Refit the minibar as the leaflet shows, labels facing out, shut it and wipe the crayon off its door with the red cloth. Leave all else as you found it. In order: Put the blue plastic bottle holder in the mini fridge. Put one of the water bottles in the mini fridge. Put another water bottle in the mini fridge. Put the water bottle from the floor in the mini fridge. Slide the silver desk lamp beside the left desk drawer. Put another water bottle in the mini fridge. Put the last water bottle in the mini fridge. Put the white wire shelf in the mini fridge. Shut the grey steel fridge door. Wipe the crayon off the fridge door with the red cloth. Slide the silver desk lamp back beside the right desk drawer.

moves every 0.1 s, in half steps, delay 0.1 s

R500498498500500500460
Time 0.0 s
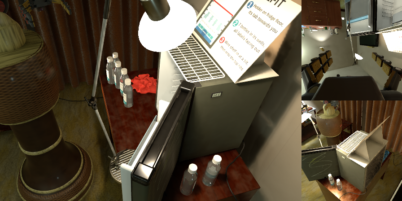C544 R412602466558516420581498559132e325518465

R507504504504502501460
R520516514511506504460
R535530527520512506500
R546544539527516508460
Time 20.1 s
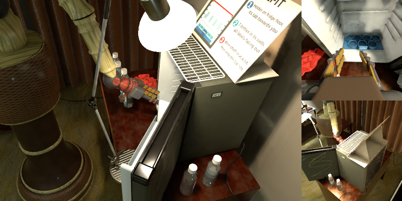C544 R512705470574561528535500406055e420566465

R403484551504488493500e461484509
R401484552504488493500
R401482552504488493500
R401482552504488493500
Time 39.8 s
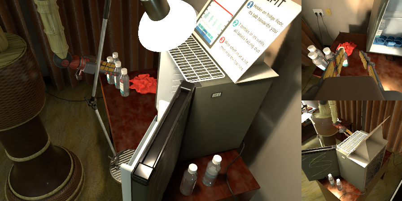C544 R458694511576551542548500412056e391555479

R434508597502502500500
R436506597
R434506595
R436504595
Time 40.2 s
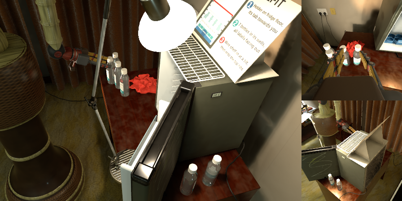C544 R444696533576550540547500412056e384557503

R437506593500500500500
R442506587
R453502571
R466500549
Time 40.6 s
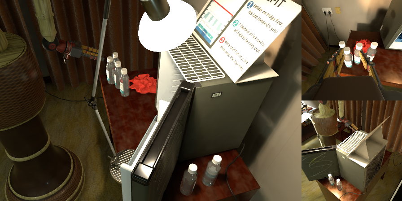C544 R432698552577550540546500411056e374559520

R483500524
hold
Re514504515
R499496496e511500514
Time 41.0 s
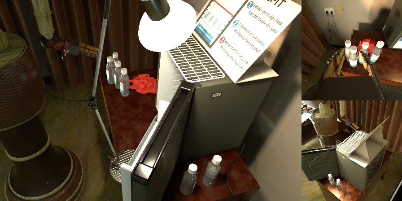C544 R430698555577550540546500411056e372559523

Re509502510
hold
hold
hold
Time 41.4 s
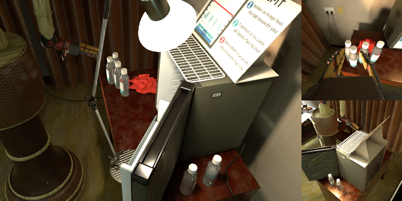C544 R430698555576550540547500412056e373559524

R501496496
R504498493
hold
hold
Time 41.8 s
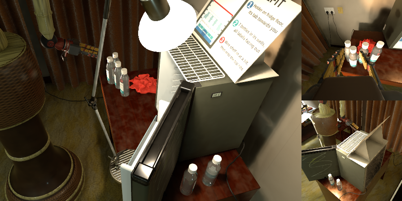C544 R431698554576550540547500412056e374559523

hold
R517498504500504500500
R538502514500506500500
R561506525500508500500
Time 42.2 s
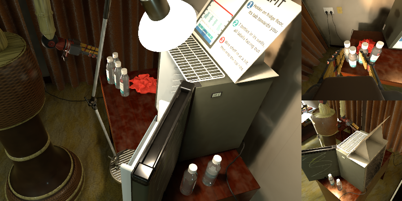C544 R434698556577550539545500411056e375560524

R570514527500508500500
R565526522500508500500
R544538514
R527540508
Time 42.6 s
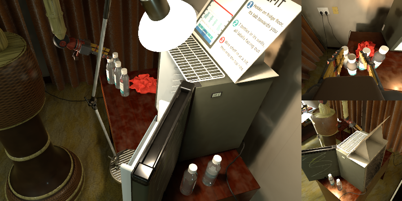C544 R447704561579550535540500409056e380566527

R513534503
R506518499
R500504498
hold
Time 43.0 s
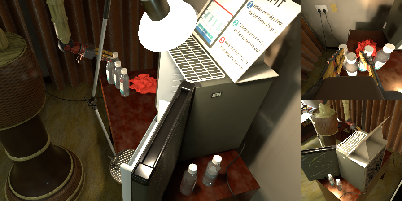C544 R449709562579550535540500409056e382571528

R500498498500500500464
hold
hold
hold
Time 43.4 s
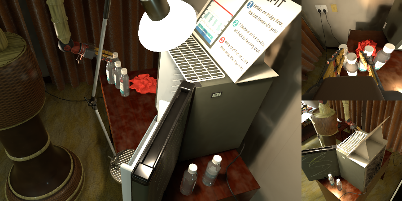C544 R449710562579550535540500409056e383571528

hold
hold
hold
hold
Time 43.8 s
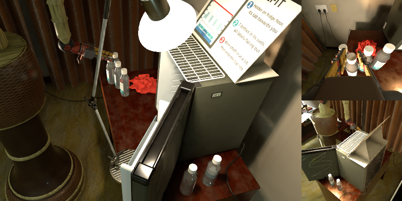C544 R449710562579550535540500409032e383571528

hold
hold
hold
hold
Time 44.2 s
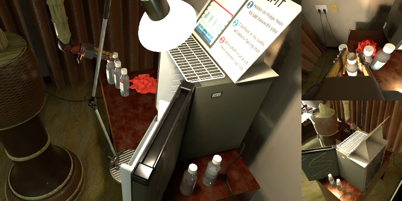C544 R449710562579550535540500409031e383571528

R499496496
R496494493
R493494489
R492492485
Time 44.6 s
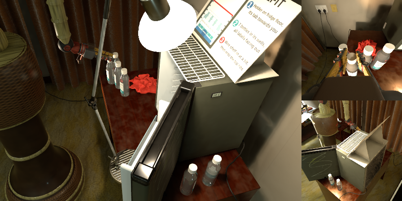C544 R449710562579550535540500409031e383571528

R492486481
R489472480
R490456482
R493448489
